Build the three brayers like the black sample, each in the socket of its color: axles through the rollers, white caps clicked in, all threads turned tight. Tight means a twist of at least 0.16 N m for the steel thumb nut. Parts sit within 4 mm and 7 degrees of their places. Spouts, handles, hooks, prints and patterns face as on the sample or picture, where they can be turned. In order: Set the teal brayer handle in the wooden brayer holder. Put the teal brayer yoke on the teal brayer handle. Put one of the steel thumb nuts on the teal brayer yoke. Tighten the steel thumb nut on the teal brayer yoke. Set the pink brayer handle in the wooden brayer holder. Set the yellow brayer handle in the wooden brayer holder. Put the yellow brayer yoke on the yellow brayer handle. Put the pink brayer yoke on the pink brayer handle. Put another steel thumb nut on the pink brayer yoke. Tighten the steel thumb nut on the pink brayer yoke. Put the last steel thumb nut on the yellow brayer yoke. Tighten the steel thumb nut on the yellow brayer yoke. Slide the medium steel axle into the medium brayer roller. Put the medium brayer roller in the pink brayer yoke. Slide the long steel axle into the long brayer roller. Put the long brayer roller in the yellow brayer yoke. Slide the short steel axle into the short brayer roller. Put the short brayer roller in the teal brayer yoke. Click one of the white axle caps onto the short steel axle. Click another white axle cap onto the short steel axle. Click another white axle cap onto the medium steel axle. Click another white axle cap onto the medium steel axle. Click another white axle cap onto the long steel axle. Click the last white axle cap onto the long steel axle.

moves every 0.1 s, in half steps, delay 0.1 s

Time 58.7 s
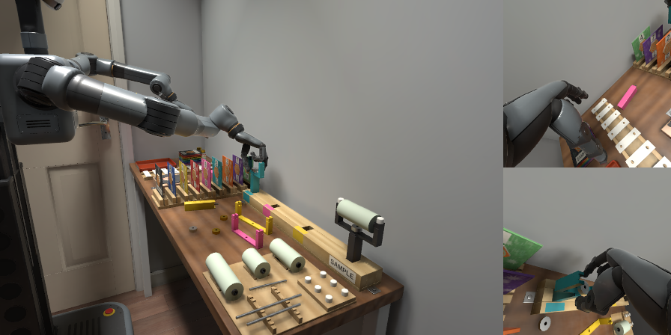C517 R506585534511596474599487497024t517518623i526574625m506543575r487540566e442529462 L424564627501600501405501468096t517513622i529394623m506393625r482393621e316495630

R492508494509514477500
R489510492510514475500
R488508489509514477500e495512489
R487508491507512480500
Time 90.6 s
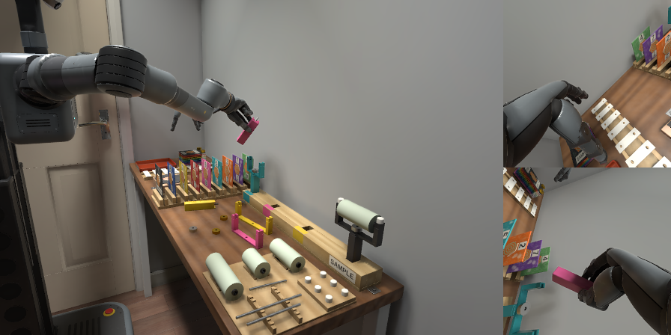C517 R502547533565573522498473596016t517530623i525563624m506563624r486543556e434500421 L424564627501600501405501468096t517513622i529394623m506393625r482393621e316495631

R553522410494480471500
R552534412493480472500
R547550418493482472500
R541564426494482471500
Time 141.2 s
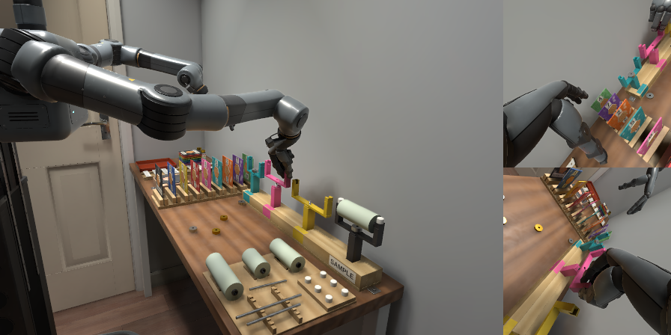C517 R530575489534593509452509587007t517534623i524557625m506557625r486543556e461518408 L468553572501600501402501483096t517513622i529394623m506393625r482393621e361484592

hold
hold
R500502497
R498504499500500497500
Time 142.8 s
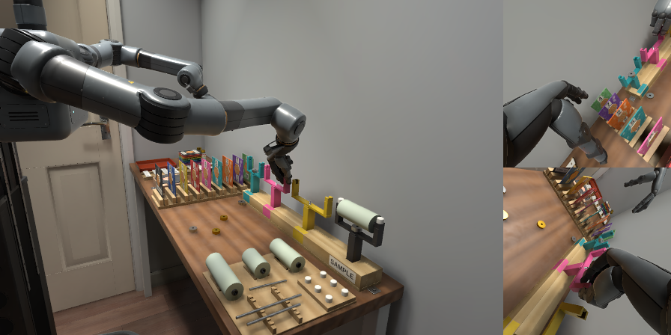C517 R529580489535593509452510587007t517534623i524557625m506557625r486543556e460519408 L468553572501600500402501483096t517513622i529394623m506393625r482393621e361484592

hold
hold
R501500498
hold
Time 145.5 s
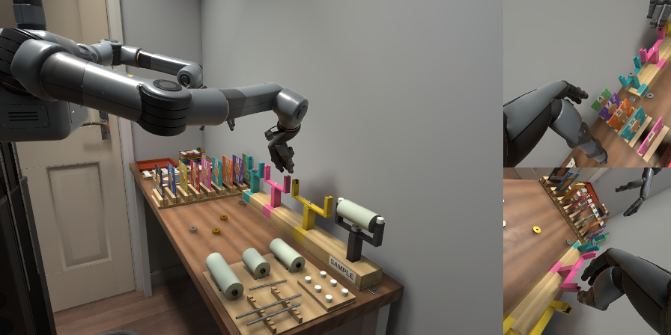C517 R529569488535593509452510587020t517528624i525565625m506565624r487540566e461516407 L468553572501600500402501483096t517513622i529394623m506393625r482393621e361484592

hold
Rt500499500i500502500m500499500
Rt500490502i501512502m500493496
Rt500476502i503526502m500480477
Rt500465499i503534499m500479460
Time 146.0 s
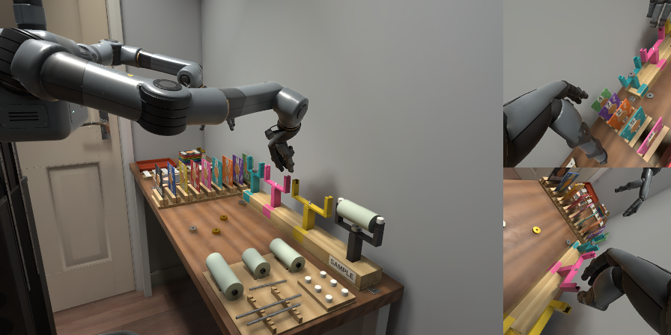C517 R529570488535593508452510587026t517524625i526571626m506561622r487540566e461516407 L468553572501600500402501483096t517513622i529394623m506393625r482393621e361484592

Rt500467497i503529497m500487461
Rm500498474
Rm500500488
Rm500500495
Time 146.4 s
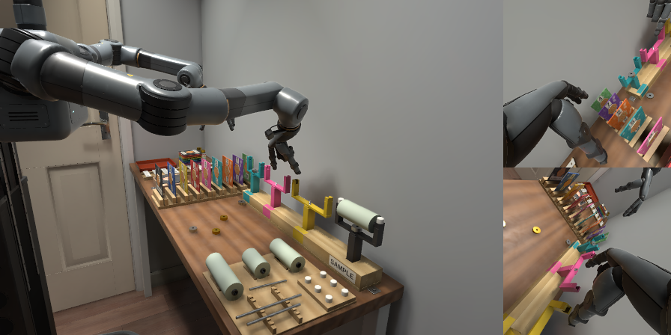C517 R529570488535593508452510587069t517489622i529605624m506544579r487540566e461516407 L468553572501600500402501483096t517513622i529394623m506393625r482393621e361484592

Rm500500497
hold
R495498506t500505502i499495502
R485494517t500511502i499489501
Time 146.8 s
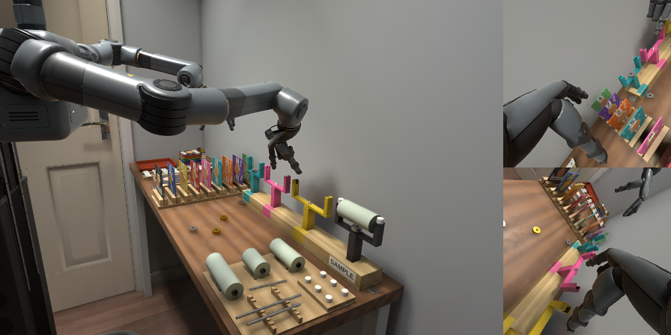C517 R529570489535593508452510587071t517487622i529605624m506544575r487540566e461516407 L468553572501600501402501483096t517513622i529394623m506393625r482393621e361484592

R471496533502502501500t500511502i499489501
R456502550505504504500t500510501i499489500e500504503
R446512564504504505500t500511500i499489500
R438522571504504505500t500510500i499489500
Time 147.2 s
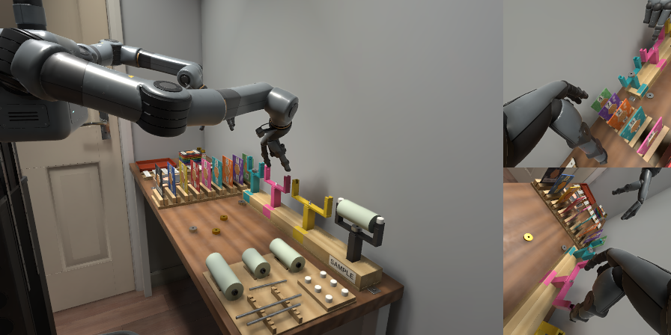C517 R521570499533594510454507589049t517501624i527590625m506544575r487540566e461517408 L468553572501600501402501483096t517513622i529394623m506393625r482393621e361484592

R436534575505506506500t500509500i499490500
R438544571505506506500t500508500i500496500
R441552568506504505500t500502500i500497500
R442560562506504505500t500501500
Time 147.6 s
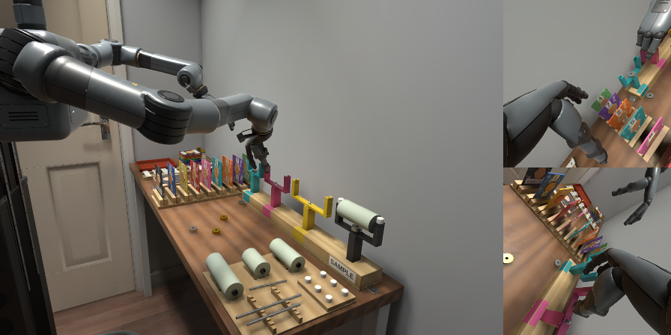C517 R507579514529595512457502590035t517511624i527581625m506544575r487540566e459523413 L468553572501600500402501483096t517513622i529394623m506393625r482393621e361484592

R448566558506504505500t500501500
R455574551504504505500e483532537
R464580543504504505500t500502500e481532536
R472582532506506505500t500501500i500496500e479534532
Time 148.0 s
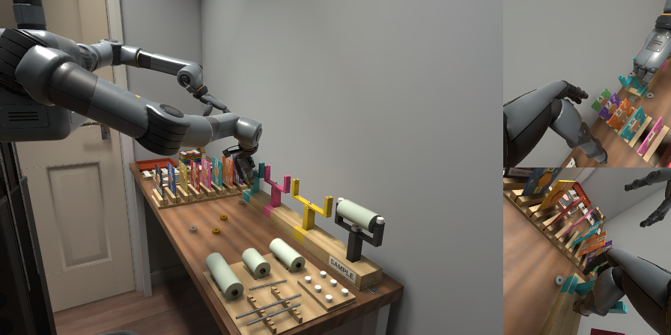C517 R497595525526596514460498592034t517512624i527580625m506544575r487540566e455530422 L468553572501600501402501483096t517513622i529394623m506393625r482393621e361484592

R480572520505504504500t500507499i499491499m500500498r500500498e478532526
R490552510503502502500t500500499i500499500m500499500r500500501e482522521
R495530504t500500499i500503500m500500501r500500501
R499510502t500498500m500500501
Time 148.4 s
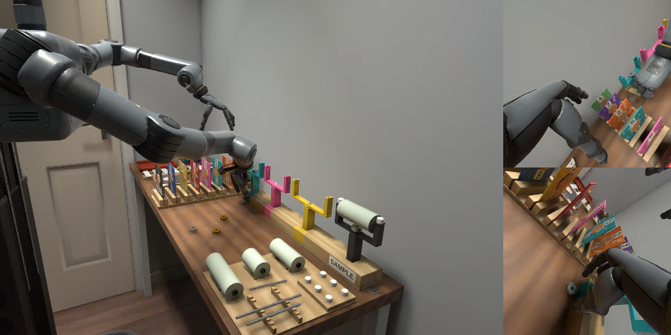C517 R494606528524596516462494592030t517514623i526577625m506543574r487540567e452536426 L468553572501600501402501483096t517513622i529394623m506393625r482393621e361484592

R500502500
hold
hold
R500506497t500506500i500495500
R500516497
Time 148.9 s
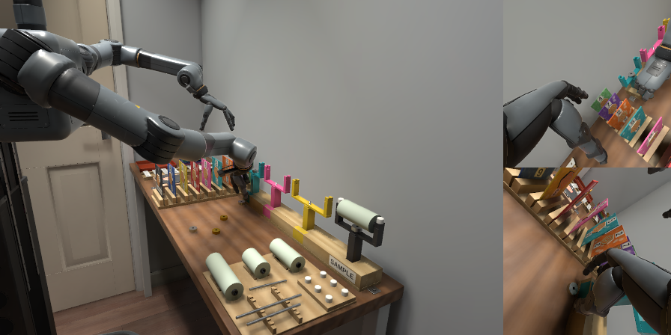C517 R494607528524596516462494592031t517514623i526579625m506544575r487540567e451536426 L468553572501600500402501483096t517513622i529394623m506393625r482393621e361484592

R498526499500502500500i500495500
R500530500t500504500i500495500
R500526500t500503500i500494500
R500518500t500503500
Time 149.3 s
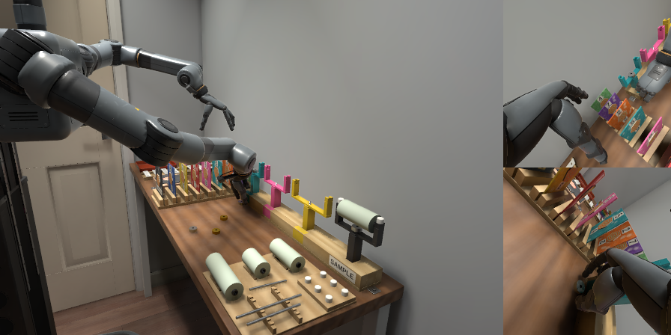C517 R494613528524596515463494593021t517520623i526572625m506544575r487540567e450538429 L468553572501600500402501483096t517513622i529394623m506393625r482393621e361484592

Rt500503500i500494500
Rt500504500i500494500
Rt500504500i500494500
Rt500504500i500494500
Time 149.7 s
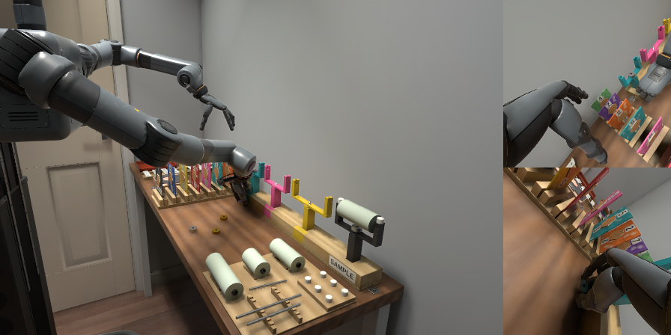C517 R494614528524596516463494593014t517524623i525565625m506544575r487540567e449538429 L468553572501600501402501483096t517513622i529394623m506393625r482393621e361484592

Rt500504500i500494500
Rt500501500i500497499
Rt501505499i500494498m500500499r500500499
Rt501509498i499491497m500500497r500500497
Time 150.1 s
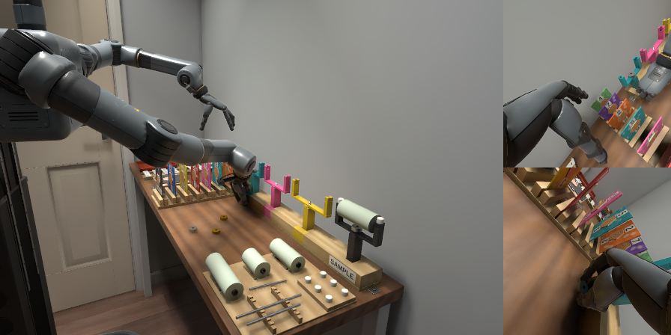C517 R494614528524596515463494593012t517524624i525562625m506544575r487541567e449538429 L468553572501600500402501483096t517513622i529394623m506393625r482393621e361484592

Rt501508498i500493498
Rt501504499i500496499m500500497r500500497
Rm500500497r500500497
R497494498m500500497r500500497
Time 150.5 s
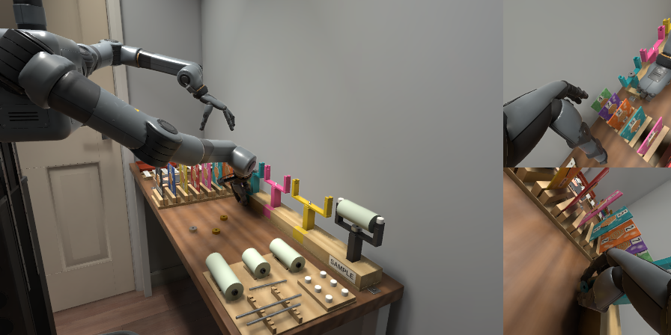C517 R494614528524596515463494593012t517525623i525562625m506544571r487541563e449538429 L468553572501600500402501483096t517513622i529394623m506393625r482393621e361484592

R495486496m500500497r500500497
R494472495500504500500
R493458492500508500500
R498438489500518500500
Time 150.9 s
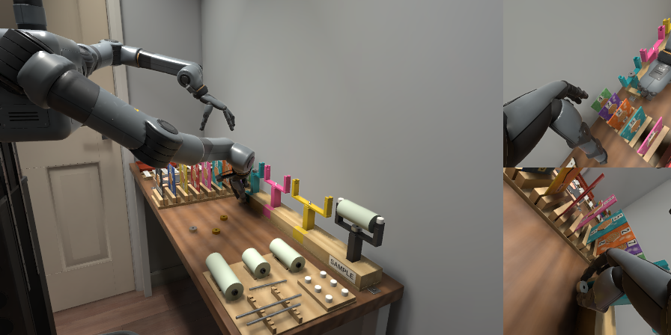C517 R493608527525596515466494594012t517525623i525562625m506544568r487541560e451537424 L468553572501600500402501483096t517513622i529394623m506393625r482393621e361484592

R506422485500528500500
R519410481500538500500
R529408477502544501500t501506499i500495498m500500499r500501499
R538410471502546501500t501507499i500494498m500500498
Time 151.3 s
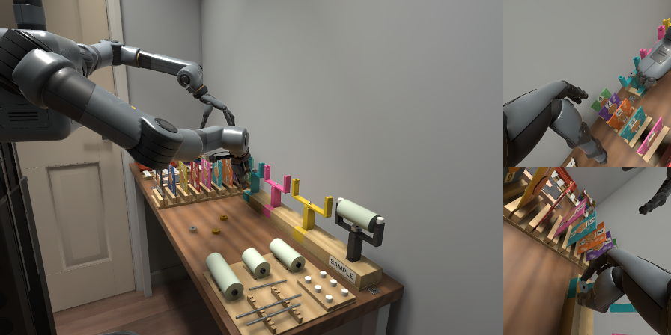C517 R497590523528596508491494599012t517525623i525562625m506544568r487541560e453535414 L468553572501600500402501483096t517513622i529394623m506393625r482393621e361484592

R545414466500546500500t501508499i500493498r500501498
R552420459500546500500t501509498i500492497m500500497r500501498
R557428455500544500500t501509498i499491497m500501498r500501498
R563442452500544500500t501510498m500501498r500501498
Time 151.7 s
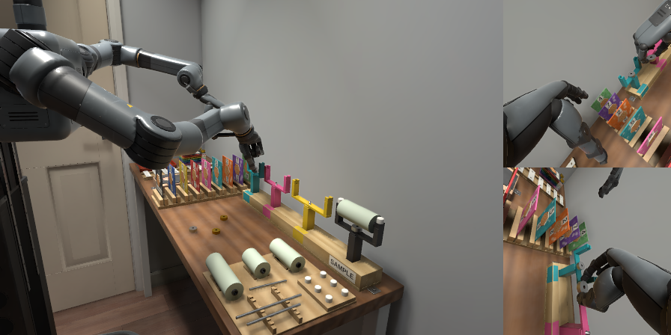C517 R508573514529596499524494597011t516526623i525562625m506544565r487542558e454533409 L468553572501600500402501483096t517513622i529394623m506393625r482393621e361484592

R566462449500546500500e508486493
R563498452500546500500t502506499i500494498
R553530457500544500500t502505499i499495499
R536552471500536500500t503504499i500496499m500500501r500500501
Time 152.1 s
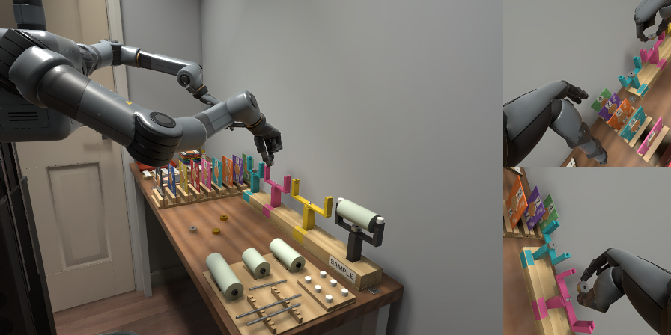C517 R521571504526596490555494583011t516526623i525562625m506545564r486543557e454533409 L468553572501600501402501483096t517513622i529394623m506393625r482393621e361484592

R521556485498526499500t502505499i500495499
R506544495498516499500t501506499i499493498
R501524498t501505499i500494498
R500508500500502500500t501504499i500496498m500499501r500499501
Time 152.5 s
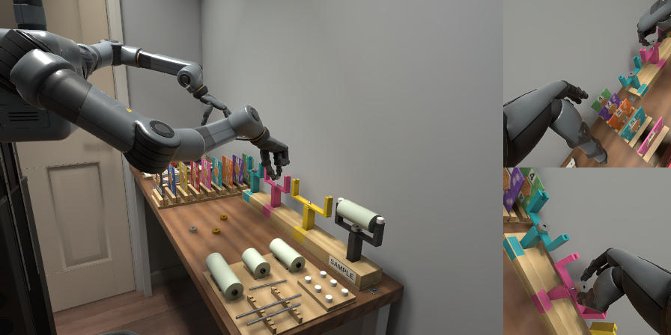C517 R524580502525596486566494575012t517525623i525562625m506545565r486543557e452536412 L468553572501600500402501483096t517513622i529394623m506393625r482393621e361484592

Ri500496499m500499502r500499502
R498500499
hold
hold
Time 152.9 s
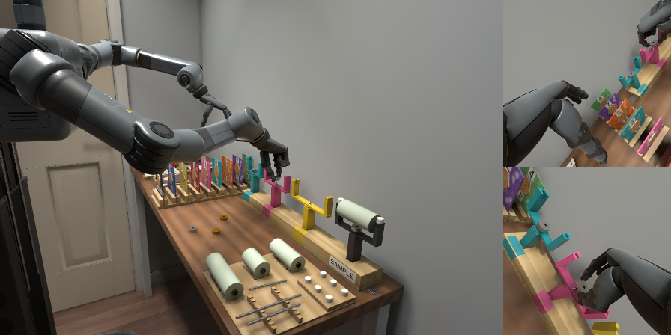C517 R524581502525596485566494575012t517525623i525562625m506544567r487542559e452537412 L468553572501600501402501483096t517513622i529394623m506393625r482393621e361484592

R500502503
R499504504
R499508504
R500510503
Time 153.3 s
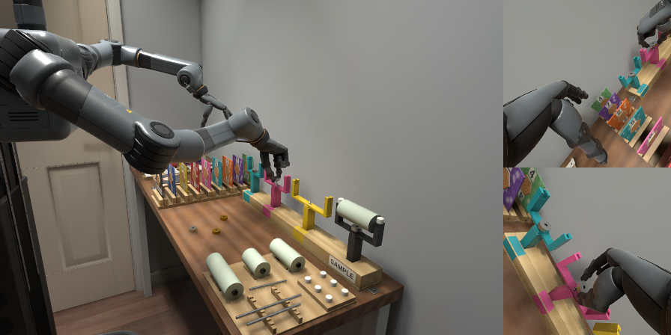C517 R524582502525596485566495575012t517525623i525562625m506544567r487542559e452537413 L468553572501600500402501483096t517513622i529394623m506393625r482393621e361484592

R500510500
R500510500
R500510500
R498508499
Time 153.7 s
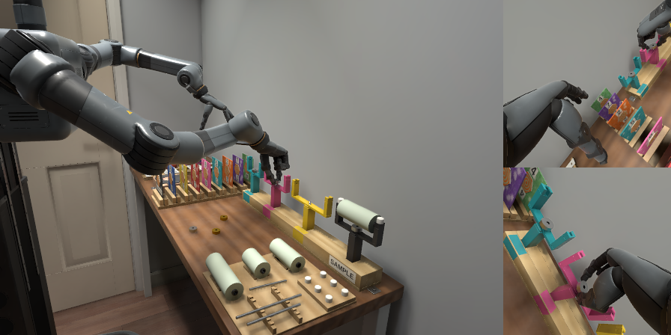C517 R524584502525596485566494575012t517525623i525562625m506544567r487542559e451538413 L468553572501600501402501483096t517513622i529394623m506393625r482393621e361484592

hold
R500500500t500505499i499495498
Ri499494498
Rm500500499r500500499
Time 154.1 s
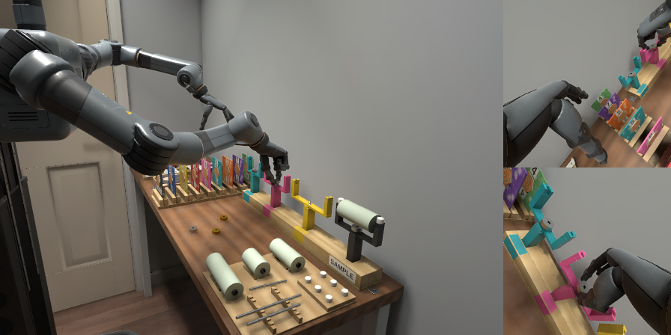C517 R524584502525596485566494575011t517525623i525562625m506544567r487542559e451538413 L468553572501600500402501483096t517513622i529394623m506393625r482393621e361484592

R500500500
hold
hold
R500500500500516500500t501504500i500496499
R500500500500530500500m500500501r500500501
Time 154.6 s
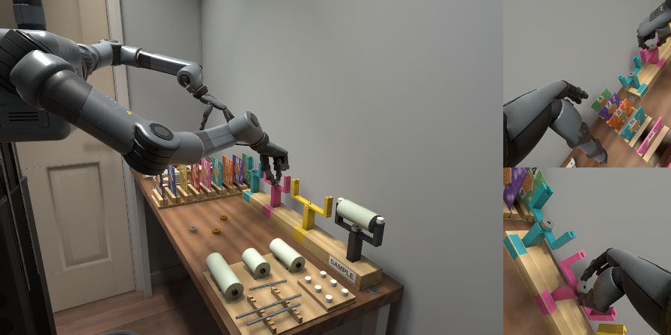C517 R524584502524596485567494574011t516525623i525562625m506544566r487542558e451538414 L468553572501600501402501483096t517513622i529394623m506393625r482393621e361484592

R502500501500536500500
R502502501500538500500
R500500500498538499500t502505499i500495499
R500500500498538499500t502506498i499494498
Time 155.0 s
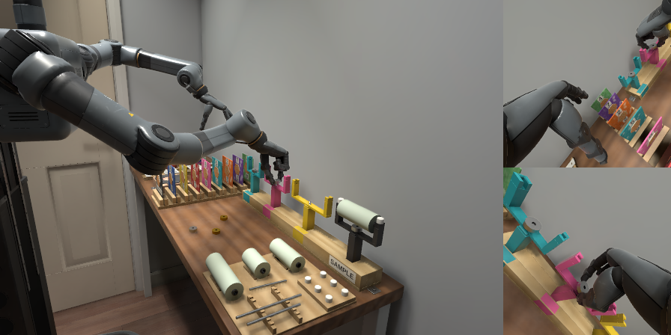C517 R524584502519596479584495553011t516525624i525562625m506544567r487542559e450540421 L468553572501600501402501483096t517513622i529394623m506393625r482393621e361484592

R503502500500538500500t502507498i499493498m500501498r500500499
R503500500500538500500t502506499i500494498
R500500500498538499500t502507499i500494498r500501498
R500500500498536499500t502504500i500497499
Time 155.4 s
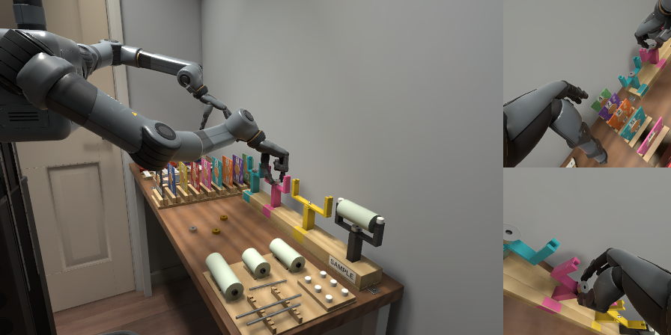C517 R524584502513596474596495528011t516525623i525562625m506545565r487542559e448539430 L468553572501600501402501483096t517513622i529394623m506393625r482393621e361484592

R500500500500536500500m500499501r500500501
R500500500500534500500m500499502
R500500500500522500500
hold
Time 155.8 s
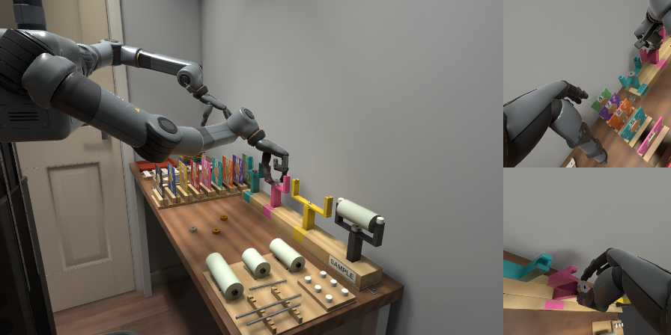C517 R524584502506596472600494503011t517526624i525562625m506544566r487542559e447537439 L468553572501600501402501483096t517513622i529394623m506393625r482393621e361484592

Rm500500501
hold
hold
hold
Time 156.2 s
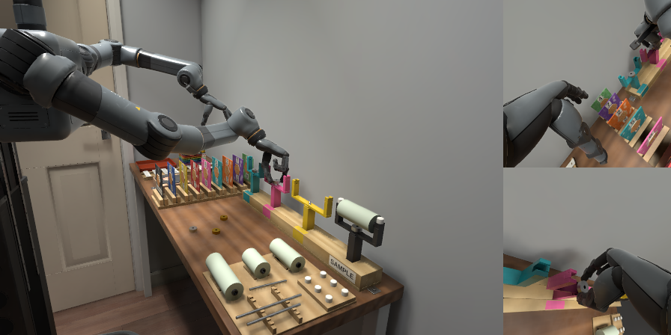C517 R524584502506596472600494501011t517526624i525562625m506544567r487542559e447537439 L468553572501600500402501483096t517513622i529394623m506393625r482393621e361484592

Rt501502500i500498500
Rt500501500i500500501
Rt500499500i500501500
Rt500498500i500502500
Rt500497500i500502499
Rt500497500i500503500
Rt500493500i501509500m500500503r500499503
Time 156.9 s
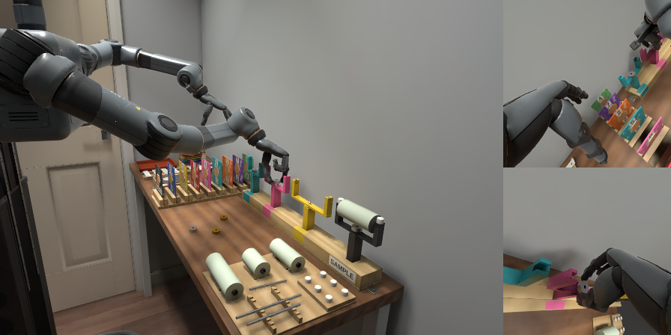C517 R524584502506596472600494501015t517523624i525565625m506544567r487542559e447537439 L468553572501600500402501483096t517513622i529394623m506393625r482393621e361484592

Rt500495500m500500505r500499505
Rt500497500m500500506r500499505
Rr500499504
Ri500501500m500500503r500499503
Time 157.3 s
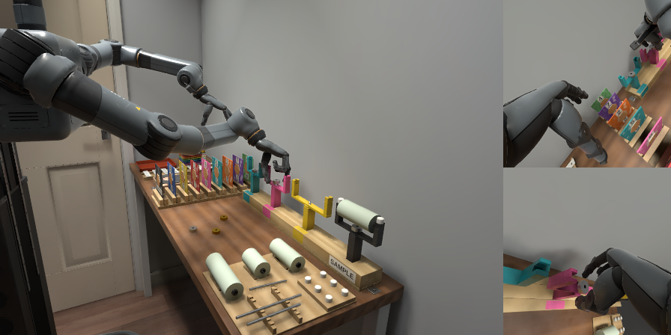C517 R524584502506596472600494501024t516518624i526573625m506544573r487541564e447537439 L468553572501600500402501483096t517513622i529394623m506393625r482393621e361484592

hold
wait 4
R500502497501502496500
R495504494503504490500
R489504487503504485500
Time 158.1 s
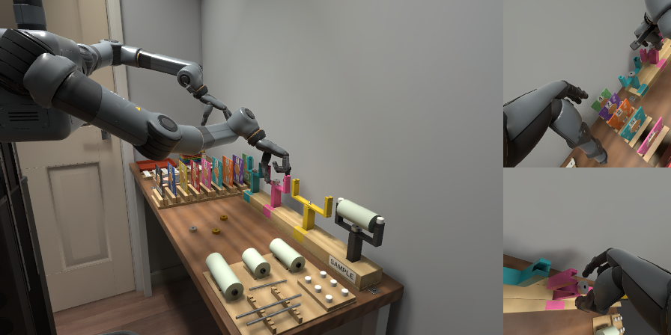C517 R524584502508596472600492500024t516518624i526574625m506544575r487540566e447538437 L468553572501600500402501483096t517513622i529394623m506393625r482393621e361484592

R484506478503504485500
R476504478502504487500e495522462
R468502486
R464502491
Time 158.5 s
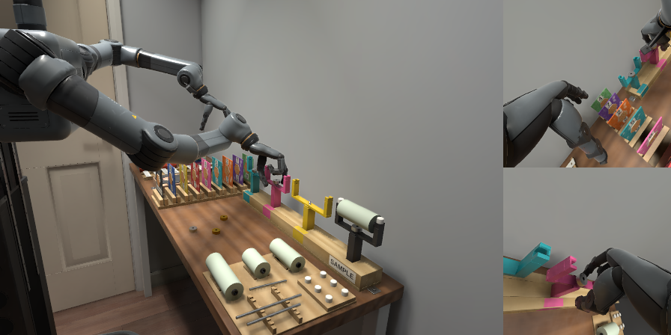C517 R520585498517595474598482498024t516518624i526574625m506544575r487540566e445543430 L468553572501600500402501483096t517513622i529394623m506393625r482393621e361484592

R467502488
R472500497
R481500516i499494499
R486500532i499494499
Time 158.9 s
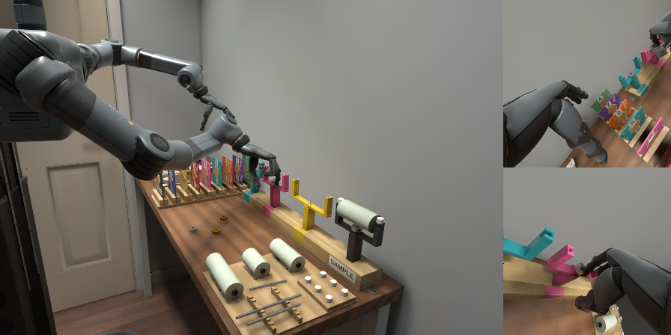C517 R514585496517595474598482497026t516518624i526578625m506544575r487540566e444545427 L468553572501600500402501483096t517513622i529394623m506393625r482393621e361484592

R483500540
R488500543i499494499 L499502504
R505502544 L499502509
R526502529499496502500 L496504512
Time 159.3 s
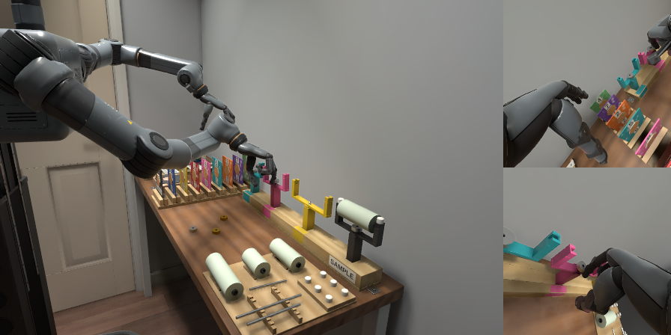C517 R512585502517595474598482496023t516518624i526571624m506544575r487540566e443544434 L468553571501600501401501483096t517513622i529394623m506393625r482393621e360484592

R531500518i500502501 L500502503
R528498496i500503501 L503498492
R516498475 L505496489
R511500464i500502500
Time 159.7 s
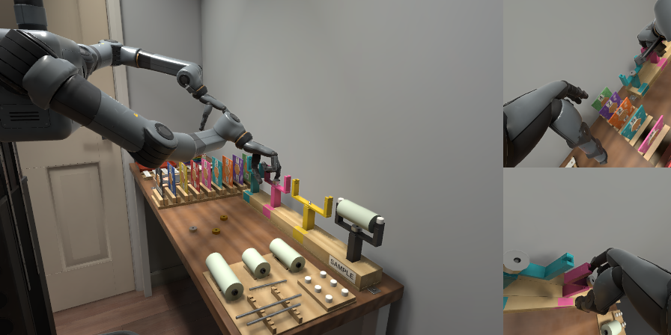C517 R518585505516595474598483498024t516518624i526573625m506544575r487540566e445542436 L467553573501600500402501482096t517513622i529394623m506393625r482393621e360484592

R515500466500502500500
R506502468
R485500477i499496500e500508476
R470500483i499496500e498510476
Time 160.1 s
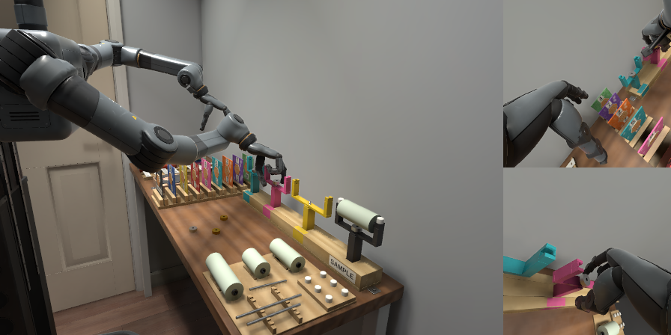C517 R519585499516595474598483497026t516518624i526577625m506544575r487540566e445543430 L468553572501600500402501482096t517513622i529394623m506393625r482393621e361484592

R468500486i499494499
R472498502i499492499 L495500504
R481500519
R486500532
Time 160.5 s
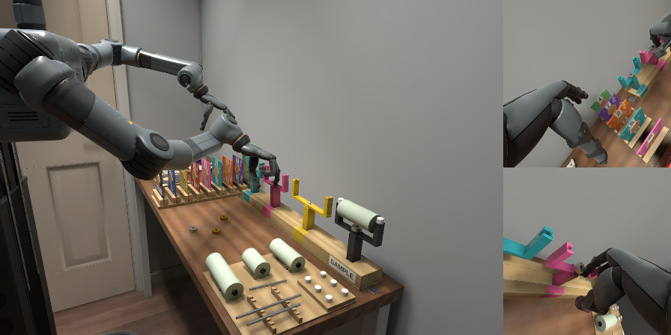C517 R514585496516595474598482496024t516518624i526573625m506544575r487540566e444545428 L468553572501600501402501483096t517513622i529394623m506393625r482393621e361484592

R483500540i500499500
R491502540500496500500
R514502522i500503500 L500502507
R529498511 L499500502
